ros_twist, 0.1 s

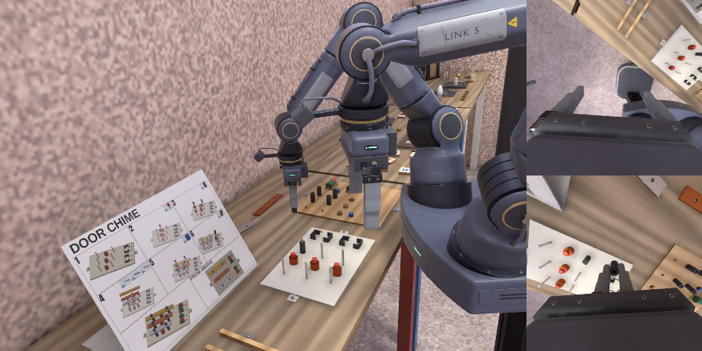R 447 -202 120, -1 0 -100, 1 -100 0, 14. L 350 303 359, 0 0 -100, 0 -100 0, 110. Base. Camera 464 883 651, 5 -92 -38, -100 -2 -9

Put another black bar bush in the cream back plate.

right_twist: {linear: {x: 0.058, y: 0.242, z: 0.004}, angular: {x: 0.00, y: 0.00, z: 0.00}}
right_gripper: {position: 0.000}
left_twist: {linear: {x: 0.000, y: 0.000, z: 0.000}, angular: {x: 0.00, y: 0.00, z: 0.00}}
left_gripper: {position: 0.110}
cmd_vel: {linear: {x: 0.000, y: 0.000}, angular: {z: 0.00}}
